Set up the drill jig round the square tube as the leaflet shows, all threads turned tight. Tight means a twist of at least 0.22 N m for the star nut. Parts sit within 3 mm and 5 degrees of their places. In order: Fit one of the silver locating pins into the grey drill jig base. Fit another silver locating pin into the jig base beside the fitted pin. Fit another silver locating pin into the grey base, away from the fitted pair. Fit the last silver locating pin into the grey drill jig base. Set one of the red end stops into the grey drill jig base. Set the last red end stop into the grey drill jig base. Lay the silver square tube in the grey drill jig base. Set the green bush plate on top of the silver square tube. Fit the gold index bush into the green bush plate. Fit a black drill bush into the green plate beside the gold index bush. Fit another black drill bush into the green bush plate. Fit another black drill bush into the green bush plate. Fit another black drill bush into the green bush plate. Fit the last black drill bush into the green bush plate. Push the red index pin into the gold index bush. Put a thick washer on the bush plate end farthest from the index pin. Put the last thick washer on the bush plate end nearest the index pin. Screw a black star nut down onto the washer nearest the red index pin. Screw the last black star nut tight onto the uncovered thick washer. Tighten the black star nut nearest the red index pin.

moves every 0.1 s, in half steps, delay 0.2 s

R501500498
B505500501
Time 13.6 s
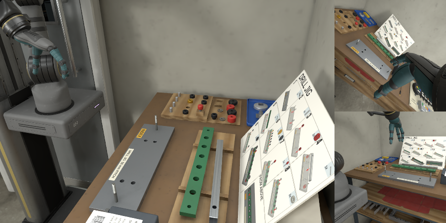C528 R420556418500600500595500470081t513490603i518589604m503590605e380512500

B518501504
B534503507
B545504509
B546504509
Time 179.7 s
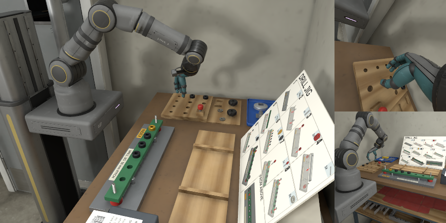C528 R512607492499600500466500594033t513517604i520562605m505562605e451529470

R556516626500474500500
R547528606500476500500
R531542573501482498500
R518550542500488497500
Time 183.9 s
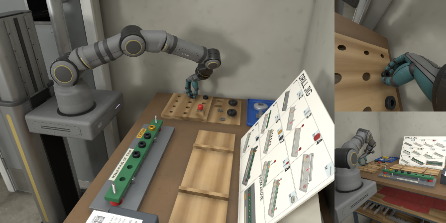C528 R524624520500600500446500584017t513523605i520553606m505553605e469553484

R501472498t500511497i499495499
R496452486501506498500
R484436465500516500500
R471432434500526500500
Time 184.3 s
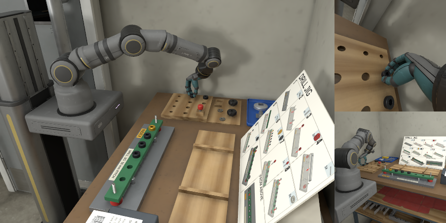C528 R524622520500600500446500584017t514524604i520554605m506553606e468553484

R457440403500534500500
R446454381500540500500t500512496m499493497e427402445
R440468369500542500500t500514496i499494498m499492497
R438478362500542500500t500515495i499493497m500491496
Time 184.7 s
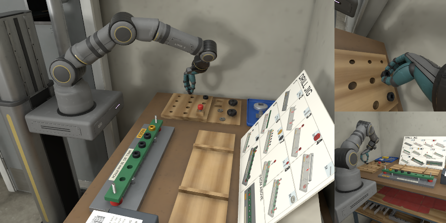C528 R520613510500600500458500591017t514524604i520554605m506553606e462541478

R438484362502542501500m500491496
R438488359500542503500
R438488362500542503500i499494498
R439488360499542502500
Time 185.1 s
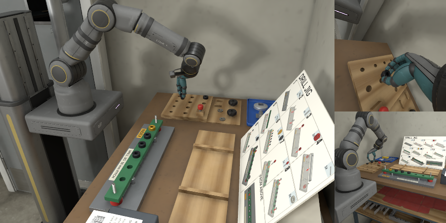C528 R511609489501600500480500598016t513524604i520553605m505553605e450529470

R439488360500542500500
R439488360500542500500
R438488362500542500500
R438488362499542502500
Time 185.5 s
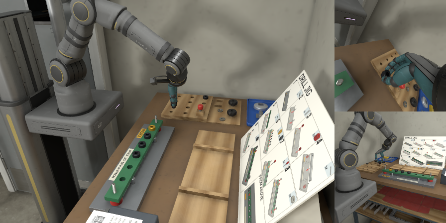C528 R502607467500600500503500600016t513524604i520554605m505553605e441523464

R439490360499542502500t499510497i500496499m500494497
R439490360499542502500
R439490360500542500500
R438488362500542500500
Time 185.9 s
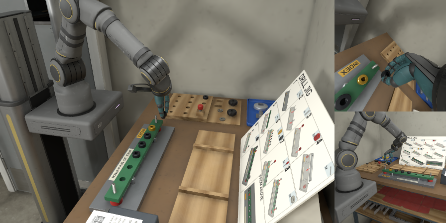C528 R492606446500600500526500597017t513524604i520554605m505553605e434521460

R439488360500542500500
R439490360500542500500
R439492360499542502500
R441496365499540502500
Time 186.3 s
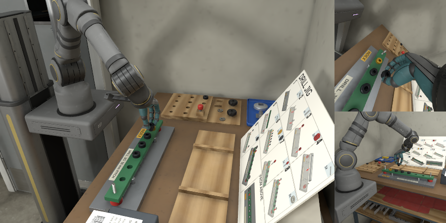C528 R483604424501600500547499588017t513524604i520553605m505553605e430521455

R442500370499540502500e496532451
R451514390500536500500t500511497m500493497
R465534422500530500500t500512497
R479544453500520500500t501513496i499495499m500492497
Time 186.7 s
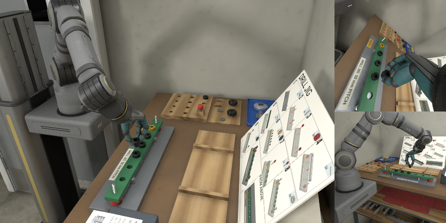C528 R473603403500600500565500576017t513524604i520553605m505553605e428525447

R490544477t501514496
R497532490m499491497
R500518497
Ri499494498
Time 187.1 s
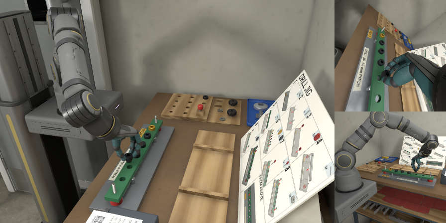C528 R470610395500600501573499568017t513524604i520553605m506553605e429530441

hold
hold
hold
hold
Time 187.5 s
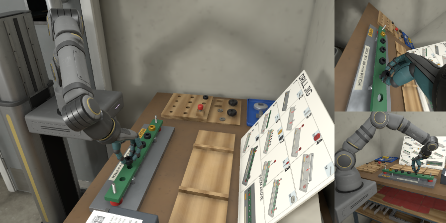C528 R470611394500600500573500568016t513524604i520553605m505552605e429531440

hold
R502500501
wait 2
R500502503497500495500
R499506502495500491500
R499514502
R499520502
R500524500
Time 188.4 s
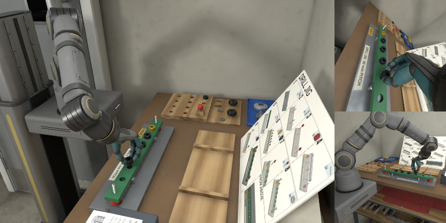C528 R470612395503600499573499568016t513524604i520553605m505552605e428530441

R500522500
hold
R502508501
hold
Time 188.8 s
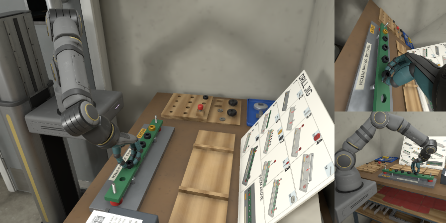C528 R470615395504600498573498568016t513524604i520553605m505552605e428531440

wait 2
R500500500t500507498i499498499m500495498
Rt500501500i500501500m500500501
Rt500499500m500501500
Rt500499500i500501500m500502500
Rt500498500i500502500m500502499
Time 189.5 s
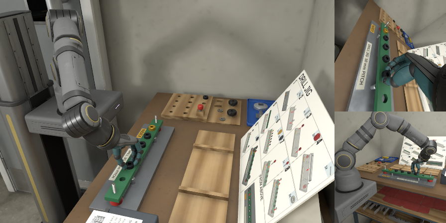C528 R470616395504600498573498568018t513523604i520554605m505553606e428531440

Rt500498500i500503500m500503500
Rt500493500i500507501m500508500
Rt500492500
Rt500493500i500504500m501505500
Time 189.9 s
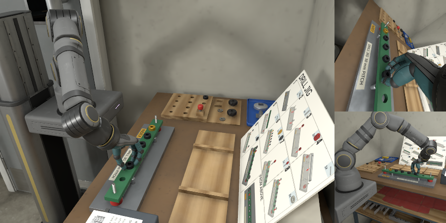C528 R470616395504600498573498568022t513521604i520556605m505555605e428531440

Rt500495500
hold
hold
R502490501
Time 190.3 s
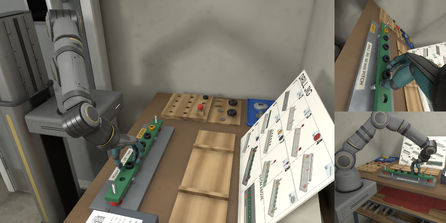C528 R470616395504600498573498568036t513514604i520562605m505562606e428531440

R502472501t500501500
R510454516t500503500
R523442541
R541444573t500503500
R558456601
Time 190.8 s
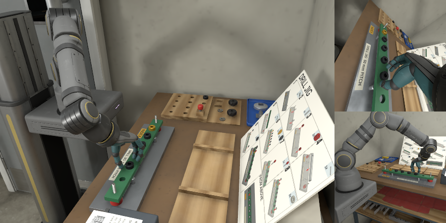C528 R470613395504600498574498568036t513514604i520562605m506563606e428530441

R568474617502500501500
R573488627
R575496631
R576500634502500501500
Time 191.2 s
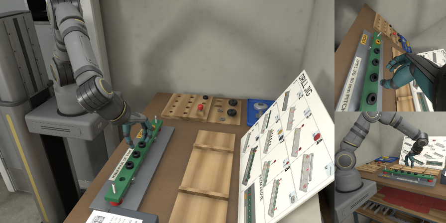C528 R478606409504600498574499568033t513516604i520562605m506563606e427522451

R576502634
R574504632
R574504632502500501500
R574504632
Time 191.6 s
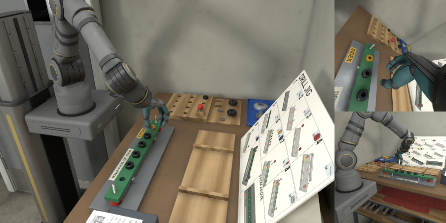C528 R490605429503600498574499568033t513516604i520562605m506563606e427518460

R574504632
R576504634502500501500
R576504634
R574504632
